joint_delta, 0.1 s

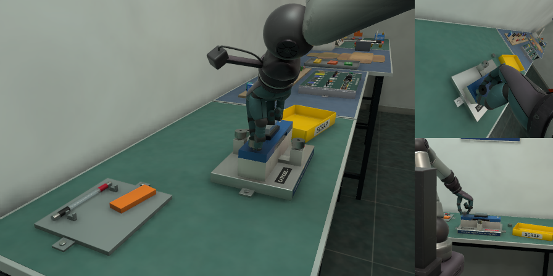R joints -52 28 -45 96 -17 46 73, 563 61 101, 0 1 -100, 65 -76 -1, 13, tips 15 26 124, 16 65 125, 6 43 74, -10 40 65, -21 40 59. Torso joints 556. Camera 269 613 346, 56 -75 -36, -80 -60 0

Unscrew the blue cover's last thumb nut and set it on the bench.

R501610460373582721701503t500498501i500503500m499500500r500500501l500500501
